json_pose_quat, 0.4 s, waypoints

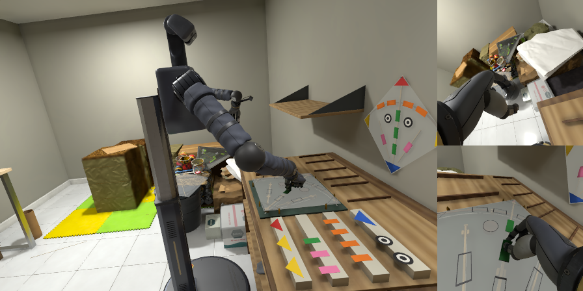R 490 -126 892, -7 36 -93, 89 44 10, 0, tips 17 38 123, 17 55 125, 6 44 72, -10 41 64, -22 39 58. L 399 440 1144, 0 0 -100, 0 -100 0, 33, tips 15 -23 125, 24 -71 126, 6 -71 125, -10 -40 66, -21 -39 59. Base. Camera 19 -1043 1427, 15 95 -27, 98 -18 -11
{"right": {"position": [0.490, -0.126, 0.892], "rotation": [0.127, -0.513, -0.838, -0.138], "gripper": 0.000, "thumb": [0.017, 0.038, 0.123], "index": [0.017, 0.055, 0.125], "middle": [0.006, 0.044, 0.072], "ring": [-0.010, 0.041, 0.064], "little": [-0.022, 0.039, 0.058]}, "left": {"position": [0.399, 0.440, 1.144], "rotation": [0.001, -1.000, -0.001, -0.001], "gripper": 0.033, "thumb": [0.015, -0.023, 0.125], "index": [0.024, -0.071, 0.126], "middle": [0.006, -0.071, 0.125], "ring": [-0.010, -0.040, 0.066], "little": [-0.021, -0.039, 0.059]}, "base": [0.000, 0.000, 0.000]}

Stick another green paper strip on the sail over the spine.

{"right": {"position": [0.499, -0.123, 0.891], "gripper": 0.027, "thumb": [0.013, 0.015, 0.124], "index": [0.015, 0.069, 0.126], "middle": [0.006, 0.044, 0.074], "ring": [-0.010, 0.041, 0.066], "little": [-0.021, 0.039, 0.060]}, "left": {"position": [0.400, 0.440, 1.143], "index": [0.024, -0.070, 0.126], "middle": [0.006, -0.070, 0.125]}}
